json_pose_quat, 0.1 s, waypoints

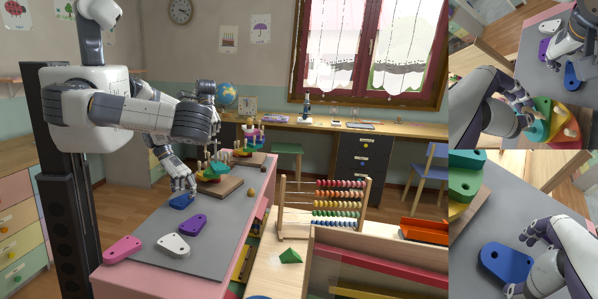R 338 -42 855, 0 0 -100, 85 -52 0, 67, tips 15 5 125, 23 88 126, 7 87 125, -10 40 66, -22 39 59. L 408 94 1007, 0 -1 -100, -24 97 -1, 5, tips 15 -37 124, 24 -57 126, 7 -56 125, -10 -41 57, -21 -40 52. Base. Camera 513 -939 1322, -3 95 -32, 100 3 1
{"right": {"position": [0.338, -0.042, 0.855], "rotation": [0.001, -0.872, -0.490, -0.003], "gripper": 0.067, "thumb": [0.015, 0.005, 0.125], "index": [0.023, 0.088, 0.126], "middle": [0.007, 0.087, 0.125], "ring": [-0.010, 0.040, 0.066], "little": [-0.022, 0.039, 0.059]}, "left": {"position": [0.408, 0.094, 1.007], "rotation": [0.000, 0.121, -0.993, 0.007], "gripper": 0.005, "thumb": [0.015, -0.037, 0.124], "index": [0.024, -0.057, 0.126], "middle": [0.007, -0.056, 0.125], "ring": [-0.010, -0.041, 0.057], "little": [-0.021, -0.040, 0.052]}, "base": [0.000, 0.000, 0.000]}

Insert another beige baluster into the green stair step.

{"right": {"position": [0.336, -0.042, 0.853], "rotation": [0.001, -0.869, -0.495, -0.001], "gripper": 0.068, "index": [0.024, 0.089, 0.126], "middle": [0.007, 0.089, 0.126]}, "left": {"position": [0.414, 0.051, 0.982], "rotation": [-0.001, 0.119, -0.993, 0.002], "gripper": 0.000, "thumb": [0.016, -0.047, 0.121], "index": [0.022, -0.051, 0.123], "middle": [0.006, -0.052, 0.123], "ring": [-0.010, -0.042, 0.056]}}
